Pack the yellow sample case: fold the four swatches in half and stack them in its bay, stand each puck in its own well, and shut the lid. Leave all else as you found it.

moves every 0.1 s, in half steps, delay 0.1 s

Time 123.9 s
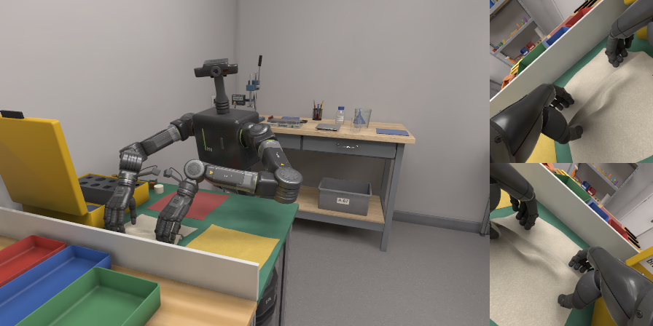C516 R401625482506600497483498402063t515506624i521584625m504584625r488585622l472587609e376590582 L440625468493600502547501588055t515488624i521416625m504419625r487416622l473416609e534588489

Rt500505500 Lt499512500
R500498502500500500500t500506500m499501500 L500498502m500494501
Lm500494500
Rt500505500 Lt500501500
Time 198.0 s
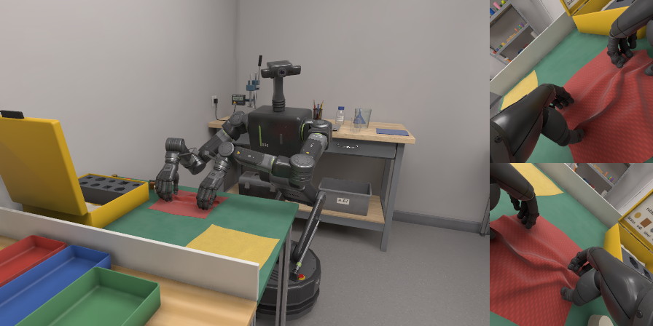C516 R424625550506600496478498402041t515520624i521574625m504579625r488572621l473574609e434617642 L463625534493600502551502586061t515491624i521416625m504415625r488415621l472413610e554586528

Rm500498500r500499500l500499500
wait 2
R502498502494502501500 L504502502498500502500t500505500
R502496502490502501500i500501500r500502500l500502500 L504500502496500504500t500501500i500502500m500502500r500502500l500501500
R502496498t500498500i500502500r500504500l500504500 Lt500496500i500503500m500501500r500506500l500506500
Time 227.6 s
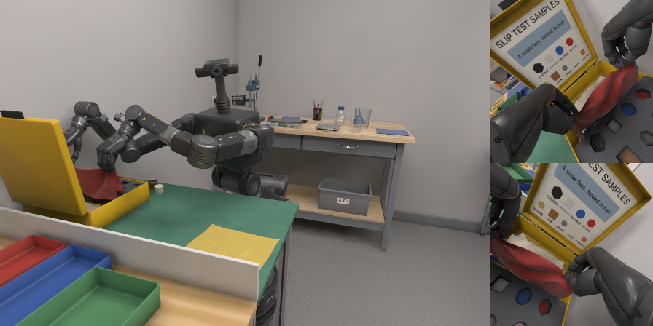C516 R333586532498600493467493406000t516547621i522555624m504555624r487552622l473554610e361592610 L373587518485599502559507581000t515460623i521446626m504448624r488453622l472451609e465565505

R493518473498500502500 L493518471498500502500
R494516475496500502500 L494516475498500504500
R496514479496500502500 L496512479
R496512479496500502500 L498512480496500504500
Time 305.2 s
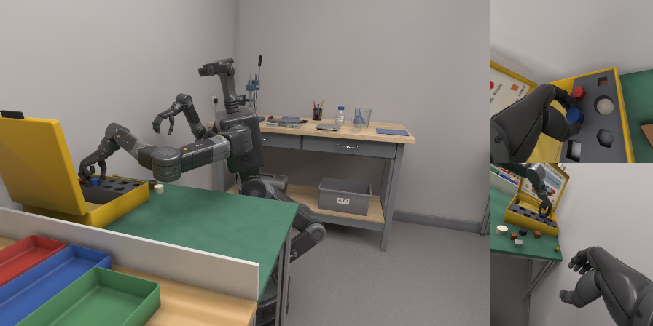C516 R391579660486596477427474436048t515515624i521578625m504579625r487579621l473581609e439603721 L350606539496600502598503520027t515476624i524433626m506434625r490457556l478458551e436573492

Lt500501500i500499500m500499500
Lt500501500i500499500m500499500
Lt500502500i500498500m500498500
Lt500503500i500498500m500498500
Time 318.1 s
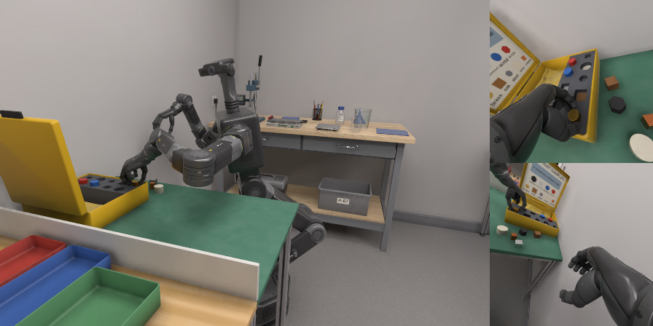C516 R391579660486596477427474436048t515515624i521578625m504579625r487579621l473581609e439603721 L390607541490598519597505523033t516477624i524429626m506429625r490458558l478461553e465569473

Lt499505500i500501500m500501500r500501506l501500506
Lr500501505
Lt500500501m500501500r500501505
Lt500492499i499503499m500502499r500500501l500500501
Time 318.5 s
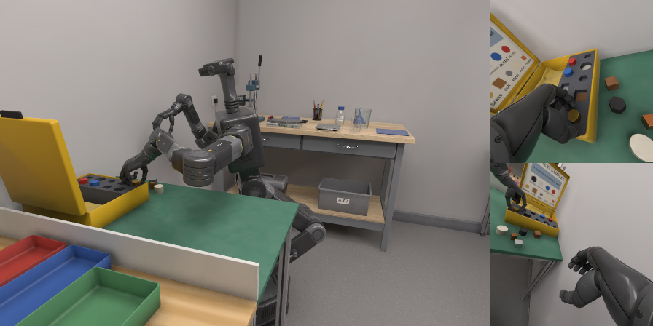C516 R391579660486596477427474436048t515515624i521578625m504579625r487579621l473581609e439603721 L390607541490598519597505523034t515479624i524430626m506430625r490460565l479461559e465569473

Lt501487498i499506498m500505498r500500497l500500497
Lt501485497i499507498m500506498r500500497l501500497
Lt500491498i500504499r500500497
L502488498t500500501i500501501m500499501r500500497l501499498
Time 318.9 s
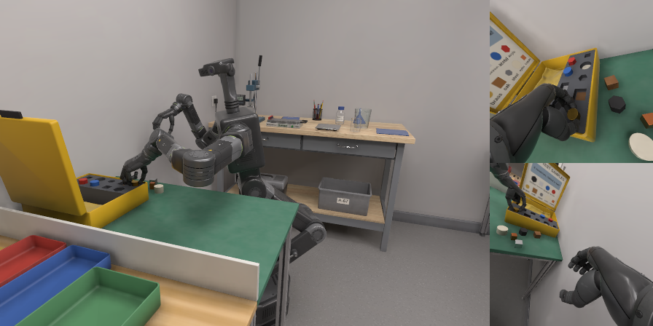C516 R391579660486596477427474436048t515515624i521578625m504579625r487579621l473581609e439603721 L390607541491598519597505523021t516470623i523434624m506434624r490460562l479461556e465569473

L502476500t499504501i500499501m500498501l500500498
L502466502t500504501m500498501r500499498l500499498
L504466504t500501500i500501500m500500501r500499500l500499500
L509472513496498500500t500501500i500499500r500500502l500500502
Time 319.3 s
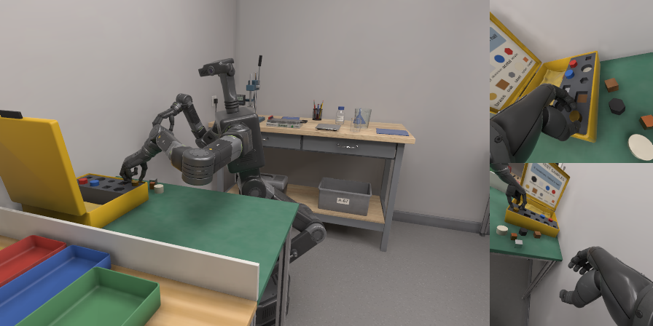C516 R391579660486596477427474436048t515515624i521578625m504579625r487579621l473581609e439603721 L390602541490598519597505523026t515473624i523433625m506432625r490459560l479460554e464567473

L514484524494494497500t500503500i500496500m500497500r500502503l501502503
L522494540489490493500t500509501i500490500m500491500r500502503l500502503
L527496553485486490500t500503501i500497500m500497500r500500502l500501502
L532496562485486490500t500507500i500495500m500494500r500500502l500500502
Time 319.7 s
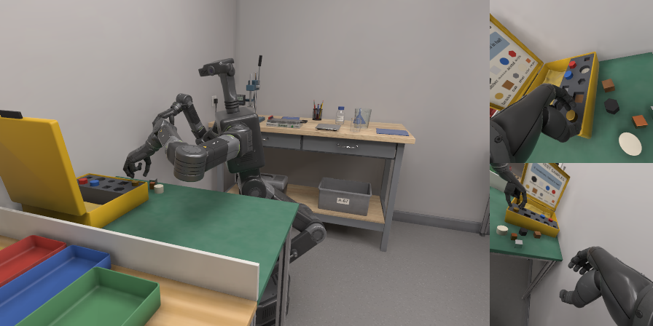C516 R391579659486596477427474436048t515515624i521578625m504579625r487579621l473581609e439603721 L394600548494599511596503529037t515479624i523427625m506426625r490461564l478462558e453565478

L532498560487486493500t500509500i500492500m500492500
L532510556489490493500m500492500r500500502e430480557
L529522551491492493500r500499501l500499501e440470552
L527534549494494495500e451464549
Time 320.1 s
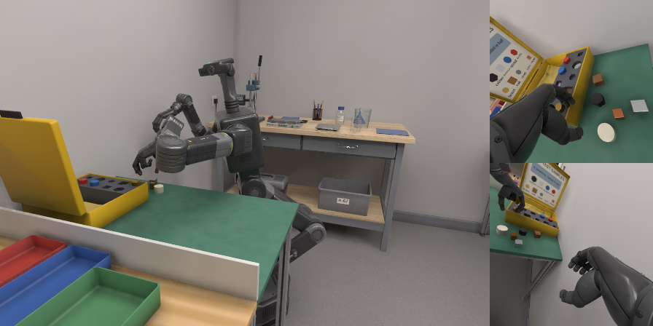C516 R391578660486596477427474436048t515515624i521578625m504579625r487579621l473581609e439603721 L400602560498600503593501536053t515487624i523419625m506419625r490460566l479461559e438561490

L526546545496494496500e457466546
L521550534496496498500e466476541
L516550522e475498532
L511546511
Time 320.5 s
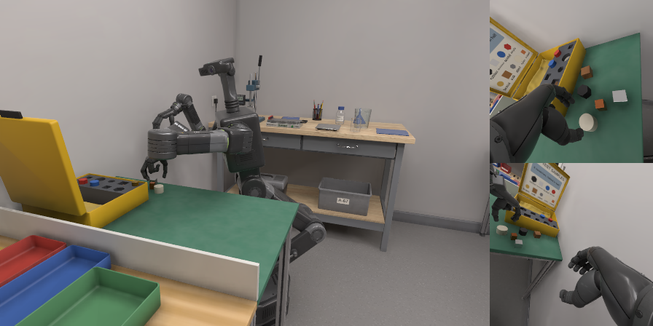C516 R391579660486596477427474436048t515515624i521578625m504579625r487579621l473581609e439603721 L404612567500600500592500539054t515488624i523419625m506419625r490460566l478461560e431557498

L506544505
L504540502
L504538502
L502522500500500500500
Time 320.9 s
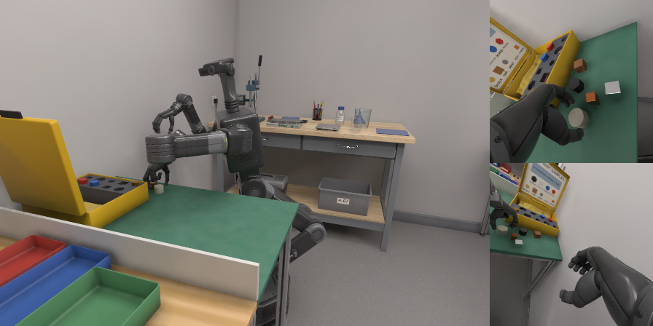C516 R391579660486596477427474436048t515515624i521578625m504579625r487579621l473581609e439603721 L405622568500600500592500539054t515488624i523419625m506419625r490460566l478461560e429563500

hold
hold
L502498498
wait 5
Lt500493500i500505500m500505500
hold
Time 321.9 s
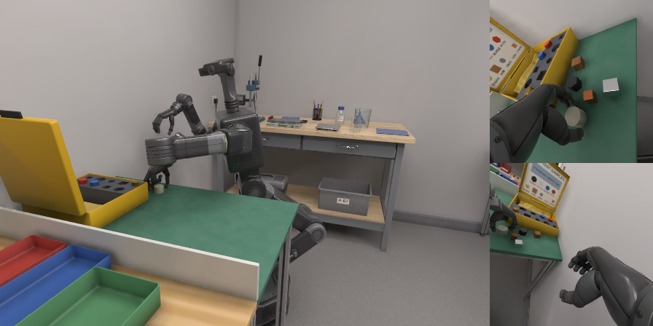C516 R391579660486596477427474436048t515515624i521578625m504579625r487579621l473581609e439603721 L405622568500600500592500539052t515487624i523420625m506419625r490460566l478461560e429563500

Li500505500m500505500
Lt500496500i500504500m500505500
Lt500496500i500504500m500505500
Lt500496500i500504500m500505500
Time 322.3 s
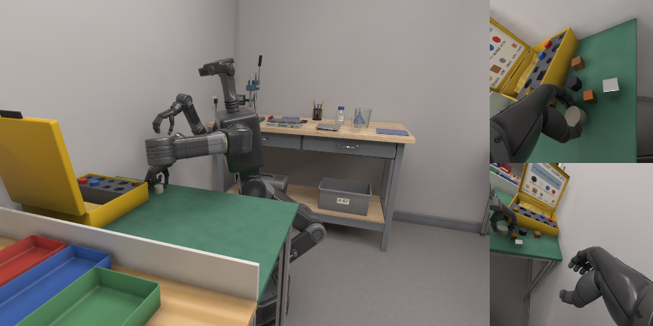C516 R391579660486596477427474436048t515515624i521578625m504579625r487579621l473581609e439603721 L405622568500600500592500539039t515480625i523426625m506427625r490460566l478461560e429563500

Lt500496500i500504500m500505500
Lt500501500i500504500m500500499
L502500498t500498499i501500500m500501499
Lt500493499i500501500m500503499r500500499l501500499
Lt501488498i500503499m500505499r500500497l501500497
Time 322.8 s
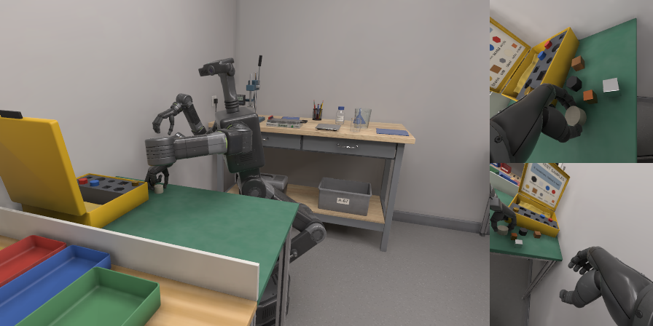C516 R391579660486596477427474436048t515515624i521578625m504579625r487579621l473581609e439603721 L405622568500600500592500539037t515480624i524428625m506428625r490460566l478461560e429563500

Lt501487498i499505499m500506499
Lr500500497
Li499505499r500500497l500500498
Lm500506498l501500498
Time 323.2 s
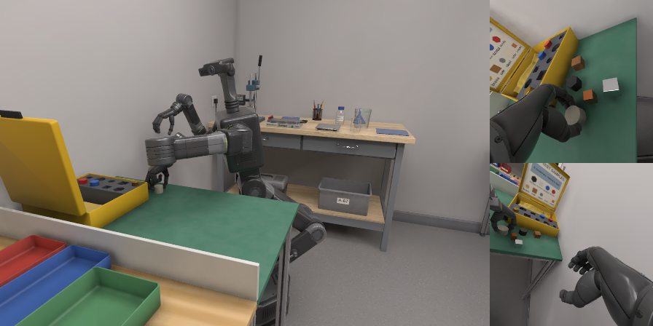C516 R390579660486596477427474436048t515515624i521578625m504579625r487579621l473581609e439603721 L405622568500600500592500539034t515478624i524429625m506429625r490460561l479461556e429563500

Lr500500497l501499498
Lr500500497l500499498
L502496498
L500484498r500499498l500500498
L500470498
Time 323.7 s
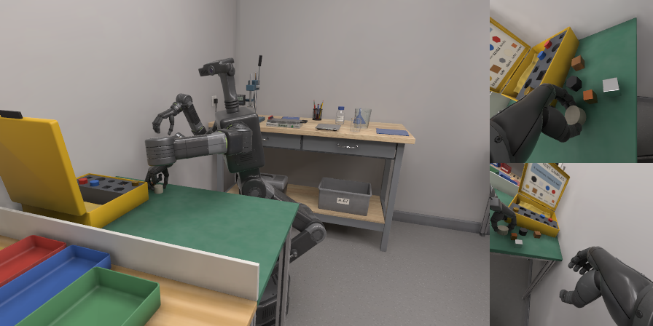C516 R390579660486596477427474436048t515515624i521578625m504579625r487579621l473581609e439603721 L405622568500600500592500539034t515478625i524429625m507429625r491460559l479460553e429563500

L498460498r499499498l500499498
L496458498500502500500e504470496
L492458497e504468496
L488458495500502500500r500498499l500499499
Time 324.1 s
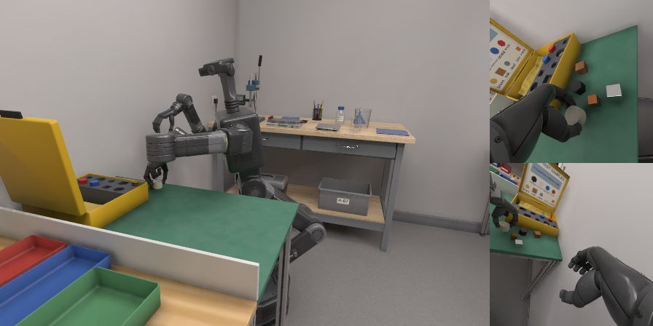C516 R391579660486596477427474436048t515515624i521578625m504579625r487579621l473581609e439603721 L404615568500600500592500539034t515478625i524429625m507429625r490459557l478459551e430557499

L483458494500504500500
L475458493
L465458490500506500500
L455458487500506500500
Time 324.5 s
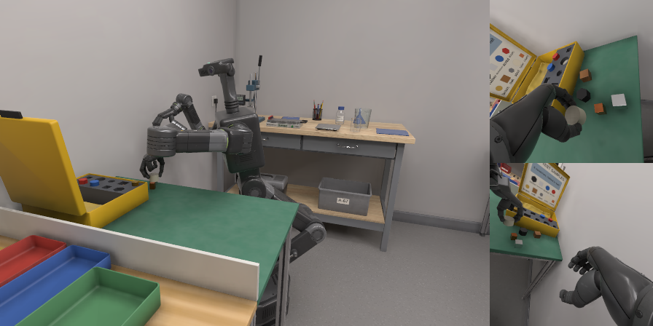C516 R391579660486596477427474436048t515515624i521578625m504579625r487579621l473581609e439603721 L399606567500600500593500537034t515478625i524429625m507429625r490457556l478458551e432553497

L447460487502508500500
L443464486502508502500
L439470486500510502500e506486497
L439476486500510502500
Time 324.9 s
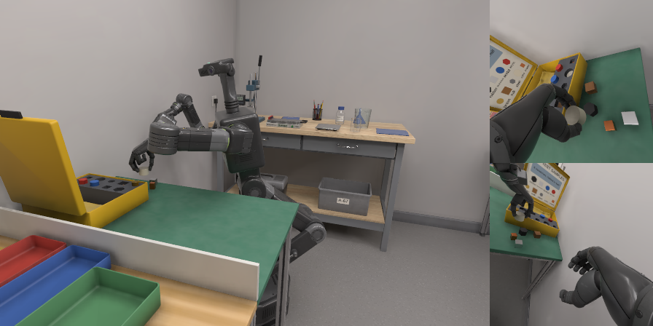C516 R391579660486596477427474436048t515515624i521578625m504579625r487579621l473581609e439603721 L388599565500600500595500531034t515478625i524429625m507429625r490457556l478458551e434551496

L441484486500510500500
L441492486500510500500
L439498486500510502500
L437500485500510502500
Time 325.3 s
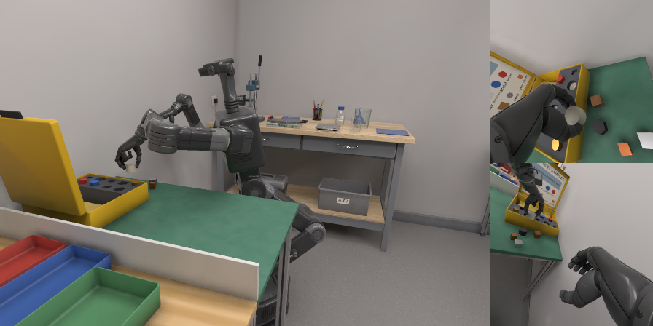C516 R391579660486596477427474436048t515515624i521578625m504579625r487579621l473581609e439603721 L375596562501600500597499524034t515478625i524429625m507429625r490457556l478458551e433551496

L435500483502510502500e493504507
L435498483502510502500
L439498486500510502500
L445500488500510502500
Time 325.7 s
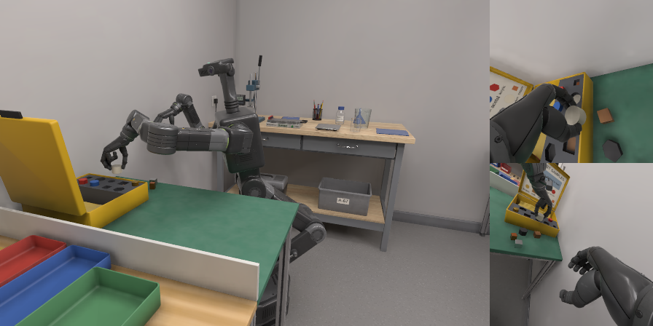C516 R391579660486596477427474436048t515515624i521578625m504579625r487579621l473581609e439603721 L361597559500600500599500517034t515478625i524429625m507429625r490457556l478458551e431552498

L453500489500508502500
L461500488500506500500
L471504491500504500500
L477508494
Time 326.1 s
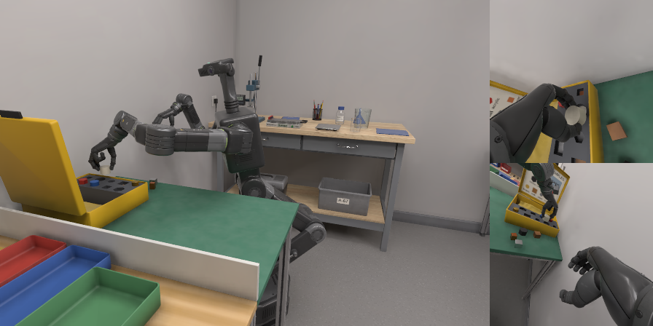C516 R391579660486596477427474436048t515515624i521578625m504579625r487579621l473581609e439603721 L351598557501600500599499511034t515478625i524429625m507429625r490457556l478458551e429554501

L484518494502502502500
L488524497
L494520495
hold
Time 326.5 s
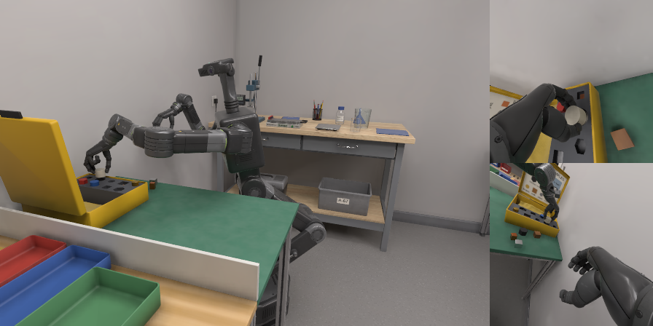C516 R391579660486596477427474436048t515515624i521578625m504579625r487579621l473581609e439603721 L348602556500600500599500510034t515478625i524429625m507429625r490457556l478458551e428557501

hold
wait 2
L502500498
L500502498
L500504498
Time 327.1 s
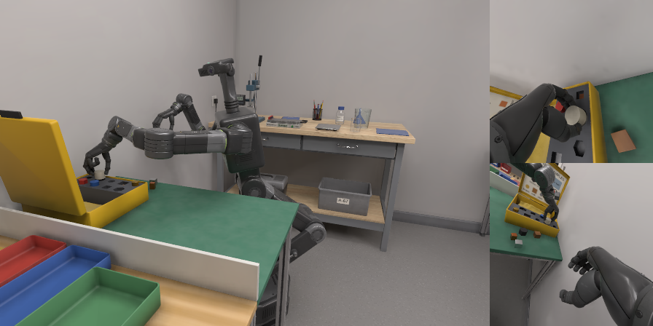C516 R391579660486596477427474436048t515515624i521578625m504579625r487579621l473581609e439603721 L348603556500600500599500510034t515478625i524429625m507429625r490457556l478458551e428557501

L502506498
L502510498e500500500
L502512498
L502506498
